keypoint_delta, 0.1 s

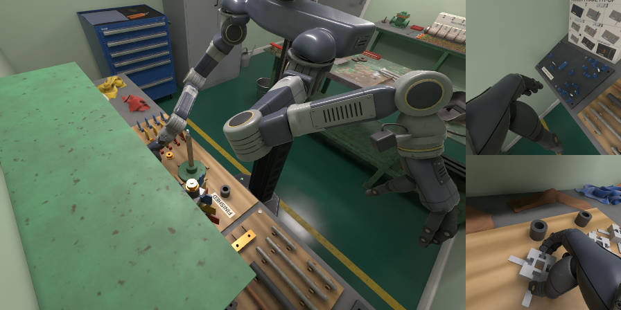R -309 755 589, -2 91 -42, -100 0 5, 57, tips 15 11 124, 24 83 126, 6 82 125, -10 40 67, -21 39 59. L 353 369 199, 0 100 0, -52 0 86, 96, tips 15 12 123, 21 -106 124, 4 -106 125, -13 -107 122, -28 -104 102. Base. Camera 791, 5 74 68, 100 -7 0

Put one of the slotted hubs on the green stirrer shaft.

R500505498492499500508499499t500504500i500495500m500495500r500501500l500500500 L500500500 B500500500
